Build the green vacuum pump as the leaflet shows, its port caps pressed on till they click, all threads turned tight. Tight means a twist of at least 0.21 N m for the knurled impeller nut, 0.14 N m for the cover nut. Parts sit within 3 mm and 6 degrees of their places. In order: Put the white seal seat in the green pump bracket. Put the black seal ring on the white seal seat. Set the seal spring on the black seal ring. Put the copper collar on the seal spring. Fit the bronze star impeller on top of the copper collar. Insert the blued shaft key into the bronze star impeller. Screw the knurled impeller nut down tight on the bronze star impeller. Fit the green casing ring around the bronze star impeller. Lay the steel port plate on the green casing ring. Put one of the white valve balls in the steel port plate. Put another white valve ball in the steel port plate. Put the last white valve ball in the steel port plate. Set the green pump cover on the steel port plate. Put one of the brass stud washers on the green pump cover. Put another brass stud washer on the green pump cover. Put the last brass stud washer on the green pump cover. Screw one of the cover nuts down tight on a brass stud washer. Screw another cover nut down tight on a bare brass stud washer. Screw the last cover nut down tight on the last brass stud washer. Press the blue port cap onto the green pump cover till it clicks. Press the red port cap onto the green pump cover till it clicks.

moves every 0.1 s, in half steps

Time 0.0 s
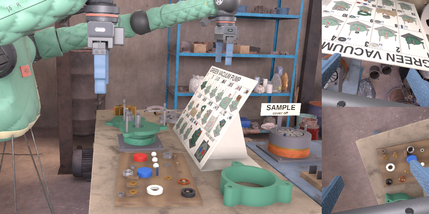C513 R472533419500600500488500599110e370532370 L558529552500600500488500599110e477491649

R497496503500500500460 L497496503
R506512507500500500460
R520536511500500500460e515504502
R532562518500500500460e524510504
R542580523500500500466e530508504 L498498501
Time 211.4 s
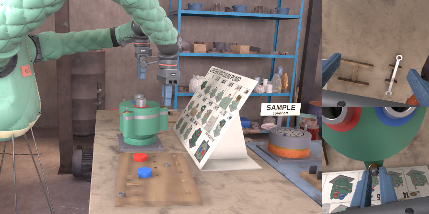C513 R509567537500600500479500598013e457463432 L481552610500600500482500598110e436510727

R500496492499620498500e497466526
R500496492500622500500e497468526
R498496492500622500500e496464530
R496496493500614500510e495462533
R496496495498572499504e499474525
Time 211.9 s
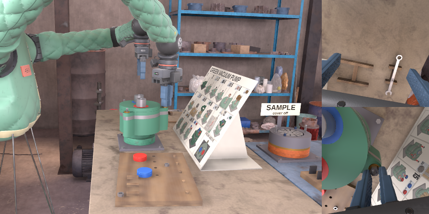C513 R508567536500600501572500570013e454453437 L481552610500600500482500598110e436510727

R499496496498524499500
R499496498499460498500
R498496501500412500500
R501498502500386500500
R502498506500382500500e529554485
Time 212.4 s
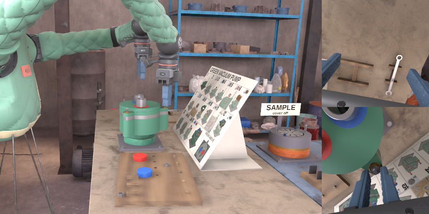C513 R509567536500600500524500597017e455457435 L481552610500600500482500598110e436510727

R500498508500382500500
R498498507500382500500
R496498507500382500500e523544491
R493498506500380500500
R493498504500380500500e518542489
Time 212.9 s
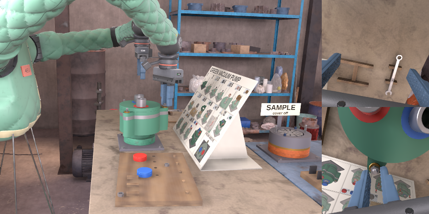C513 R508567538500600500428500569017e458467430 L481552610500600500482500598110e436510727

R493496504499388498491e517538493
R495496504499428498500
R496498501500472500500
hold
R499498498500508500500
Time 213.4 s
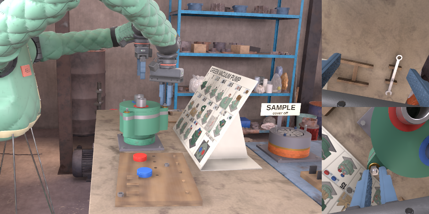C513 R508567538500600500406500533014e459471428 L481552610500600500482500598110e436510727

R501498498500548500500
R503498497500590500500e503482518
R503498495500614500500
R502498493500620500500e500474521
R502498493500620500500
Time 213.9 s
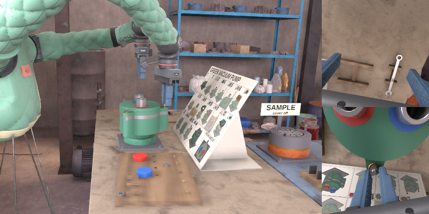C513 R509567537500600500460500592014e457465431 L481552610500600500482500598110e436510727

R500498492500618500500e500472523
R500498492500620500500e499470525
R497498490500622500500e498468528
R495498491500620500500e495462533
R496498493498610501510e497464532
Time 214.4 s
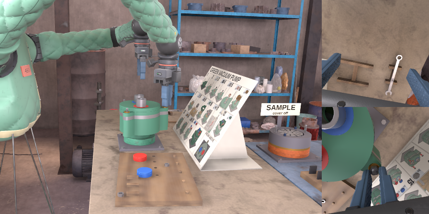C513 R508567536500600500560500580014e454456435 L481552610500600500482500598110e436510727

R496498495498574501503
R497498497500520500500
R500498500500458500500
R501498502500410500500
R501498504499386498500
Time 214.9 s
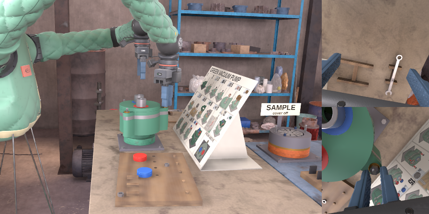C513 R509567536500600500543500590017e454455435 L481552610500600500482500598110e436510727

R500496506499384498500e525550486
R498496507500382500500
R498498507500382500500
R496498507500380500500e523544491
R493498506500384500500
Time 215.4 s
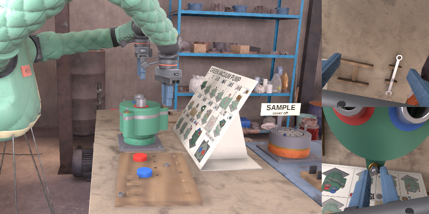C513 R509567538500600500444500583017e458465431 L481552610500600500482500598110e436510727

R493498504500384500500
R493498504500388500492e517536495
R495496504500428500500e516528497
hold
R498496501
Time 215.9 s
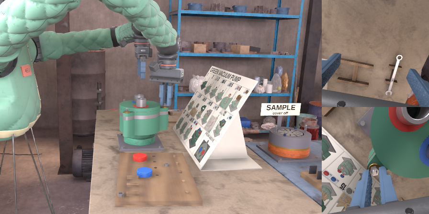C513 R508567538499600500406499533014e459471428 L481552610500600500482500598110e436510727

R500496500499508498500
R501496498499546498500
R503496497499590498500e503482518
R505496494500616500500
R505496494500620500500
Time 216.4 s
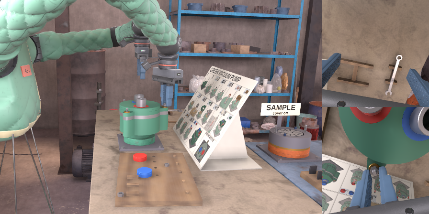C513 R508567538500600500443500582014e458468430 L481552610500600500482500598110e436510727

R502496493499620498500e498470523
R502496491499618498500
R500496492500620500500
R498496492498620501500e498464528
R496496493498618501500e498466530
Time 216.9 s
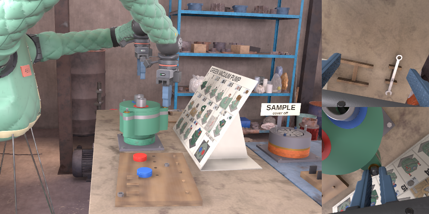C513 R509567536500600500542500591014e455458434 L481552610500600500482500598110e436510727

R496496493498612501510e496464530
R496496495499572498503
R497496497499520498500
R496496501498458501500
R501496504498410501500
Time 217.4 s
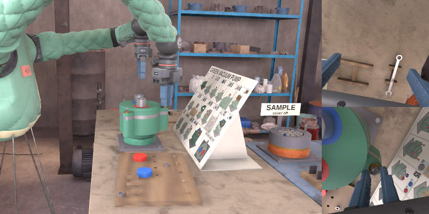C513 R508567536500600499561500580017e453453437 L481552610500600500482500598110e436510727

R504498505500384500500e528554482
R502500506500382500500
R497500505500384500500
R496498507500382500500e522546490
R496496507500380500500
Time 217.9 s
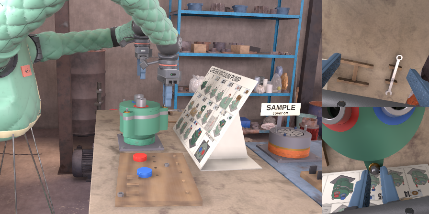C513 R509567537500600500462500593017e457464431 L481552610500600500482500598110e436510727

R495498506500382500500e520544490
R493496504500380500500
R493498504500388500492e517538493
R495496504500428500500e513526496
hold
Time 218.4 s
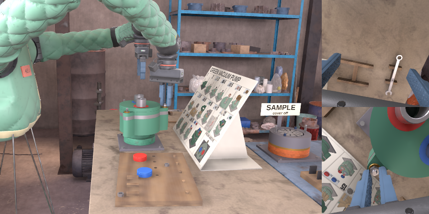C513 R508567538500600500406500533013e459472428 L481552610500600500482500598110e436510727

R498496501
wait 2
R498496501500500500490
R500496500500508500500
R501496498500546500500
R503496497500588500500e504486515
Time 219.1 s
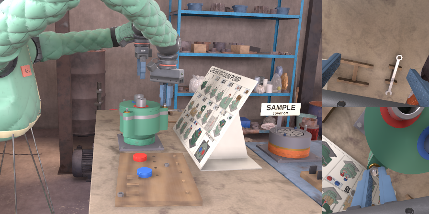C513 R508567538500600500414499551012e459471428 L481552610500600500482500598110e436510727

R505496494499614498500
R504496493499620498500
R502496493499620498504e498470523
R500496492498618501500
R500496492498618501500
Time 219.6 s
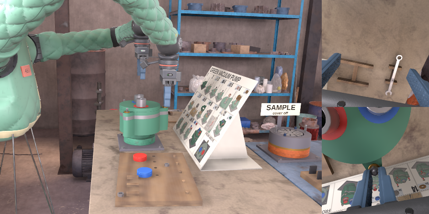C513 R509567537500600500502500600012e457463432 L481552610500600500482500598110e436510727

R498496492498620501500e498466528
R496496493498616499500e498468528
R496496493499612498510
R496496495499570498505
R497496497500530500500
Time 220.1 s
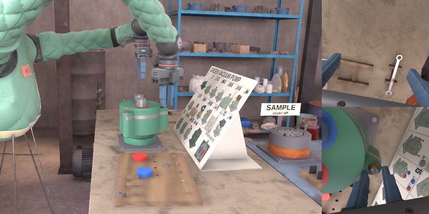C513 R508567535500600500575500566022e453453437 L481552610500600500482500598110e436510727

hold
R498498499500500500500
hold
R496498501500492500500
R499498502500454500500
R501498504500412500500
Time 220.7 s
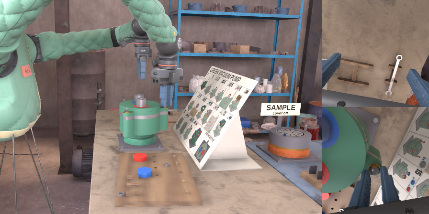C513 R508567536500600500568500574017e454454436 L481552610500600500482500598110e436510727

R501498504500386500500e527552484
R502498506500382500500
R500498506500380500500
R498498507500380500500e524546491
R494496508499382498500
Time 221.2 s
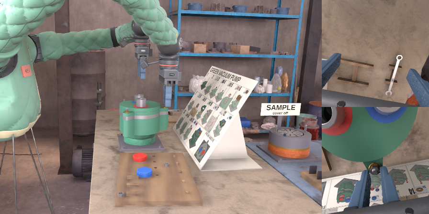C513 R509567537500600500472500596017e457464431 L481552610500600500482500598110e436510727

R493498506499382498500e520544490
R493496504500382500500e519542493
R493498504500388500492e517540493
R494498502500428500500
hold
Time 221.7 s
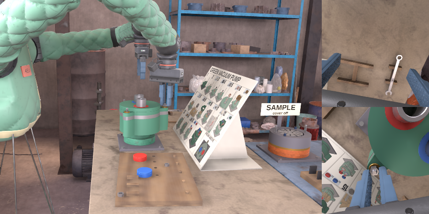C513 R508567538500600500406500535014e459472428 L481552610500600500482500598110e436510727

hold
R500498500500508500500
R501498498500546500490
R503498497500590500500e505482517
R505498494500614500500
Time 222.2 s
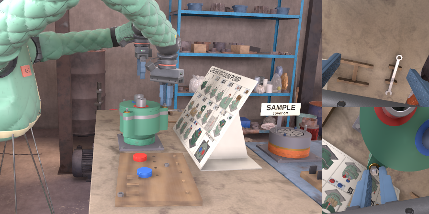C513 R508567538500600500420500559013e459470429 L481552610500600500482500598110e436510727

R502498493500620500500e502476520
R502498493500618500500
R500498492500622500500
R500498492500620500500e496470524
R497498490500618500500e498474523
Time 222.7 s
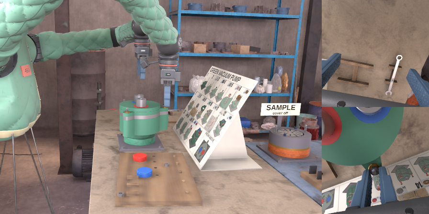C513 R509567537500600500512500599013e456461433 L481552610500600500482500598110e436510727

R495498491500620500500e497468526
R496498493500612500510e496464530
R496498495500574500504e501478525
R497498497500522500500
R498498499498460501500
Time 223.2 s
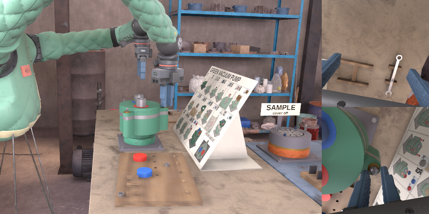C513 R508567535500600500574500567017e454454436 L481552610500600500482500598110e436510727

R501498502499412498500
R502496506500386500500e525550485
R500498506500382500500
R498498507500380500500
R496498507500380500500e524546489
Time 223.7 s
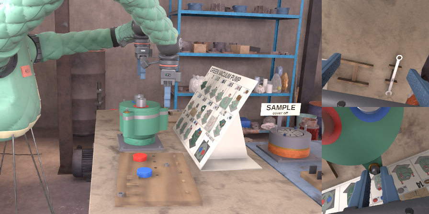C513 R509567537500600500492500600017e457463432 L481552610500600500482500598110e436510727

R496496507500384500500
R495498506500382500500
R493498506500380500500e519540493
R493498504500390500482e517540493
R494498502500428500500
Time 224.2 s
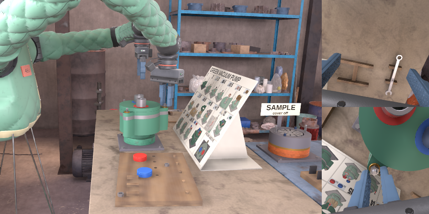C513 R508567538500600500410500544017e459472428 L481552610500600500482500598110e436510727

hold
hold
R500496500499508498500
R501496498499546498500
R503496497499588498500e504484515
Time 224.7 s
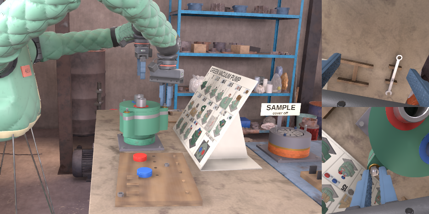C513 R508567538500600500410500543013e459471428 L481552610500600500482500598110e436510727

R505496494500614500500
R502496493500620500500
R502496493499622498500e498470523
R502496491499622498500
R500496492500622500500
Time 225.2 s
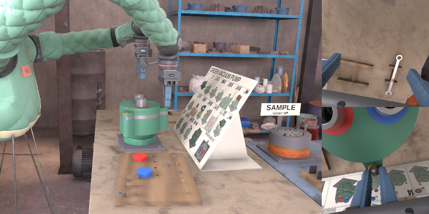C513 R509567537500600500491500600013e457464431 L481552610500600500482500598110e436510727

R497496490498624501500e498464528
R498496492498606501500e499470525
R496496495498580501500e506492513
R496496495498564501500e510516499
R496496495500558500500
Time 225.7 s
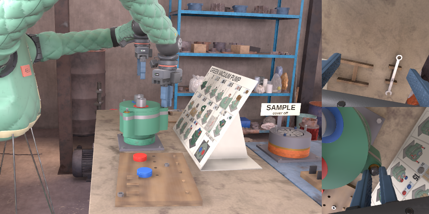C513 R508567536500600500568500573013e455458433 L481552610500600500482500598110e436510727

R496496495499540498500e508506506
hold
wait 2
R498498499500500500500
hold
hold
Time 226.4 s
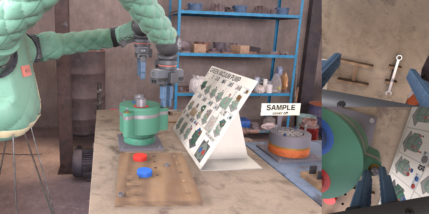C513 R508567535500600500581500559013e455458433 L481552610500600500482500598110e436510727

hold
R498498499500498500510
R498498499500498500503
R498498499500488500500
R496498499498448501500
R500496500498408501500e521538492
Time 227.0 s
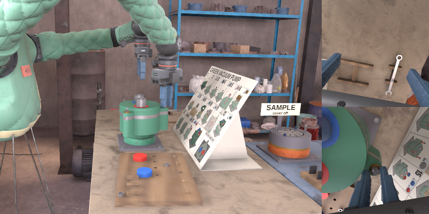C513 R508567535500600500565500576017e455459433 L481552610500600500482500598110e436510727

R503496503500384500500
R502498506500382500500
R500498506500380500500e523542493
R496498507500382500500
R495498506500380500500e522544496
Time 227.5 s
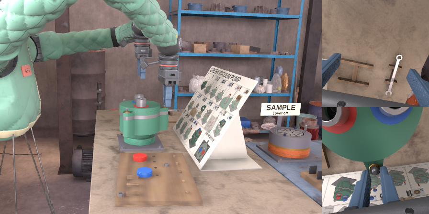C513 R509567537500600500466500594017e458469429 L481552610500600500482500598110e436510727

R495498506500384500500
R493498504500382500500e518538497
R493496504500392500483e516532497
R494498502500432500500
R497498503500476500500
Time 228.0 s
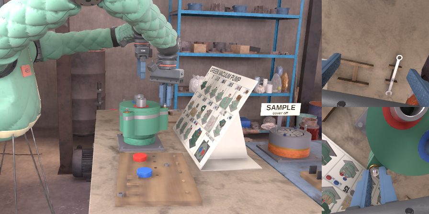C513 R508567538500600500408500540012e460475426 L481552610500600500482500598110e436510727

hold
R500498500499504498500
R500498500499522498500
R502498499500540500500
R502498499500550500500
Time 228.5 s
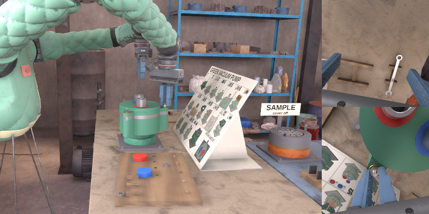C513 R508567538500600500417500555012e460474427 L481552610500600500482500598110e436510727

R502498499500550500500e507498510
R502498499500550500500
R501498498500550500500
R501498498499552498500
R503498497499552498500e505494509
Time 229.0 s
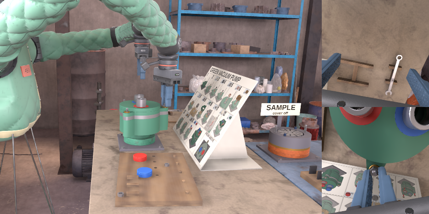C513 R508567537500600500447500585012e459471428 L481552610500600500482500598110e436510727

R503498497500552500500
R503498497500552500500
R501498496499552498500
R501498496499550498500e505494509
R501498496499550498500
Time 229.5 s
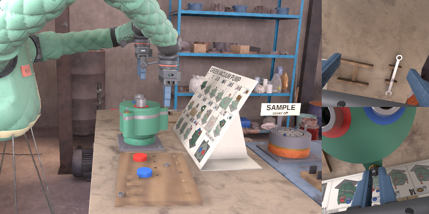C513 R508567537500600500488500599012e458468429 L481552610500600500482500598110e436510727

R501498496499552498500
R501498496499552498500
R501498496499550498500
R500498494499552498500e503494512
R500498494499552498500
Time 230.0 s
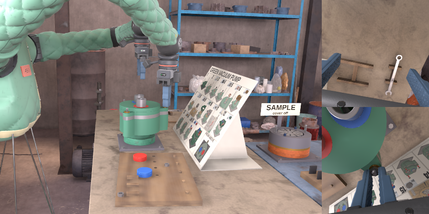C513 R508567536500600500531500595012e457465430 L481552611500600500482500598110e436510727

R500498494499550498500
R500498494499552498500
R500498494499552498500
R498498494499552498500e506492513
R498498494499550498500
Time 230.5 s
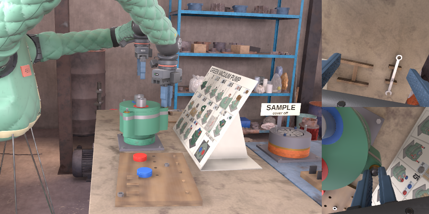C513 R508567536500600500568500573012e456461432 L481552611500600500482500598110e436510727

R498498494498546501500
R498498494498530501500
hold
hold
R498498499500500500500
hold
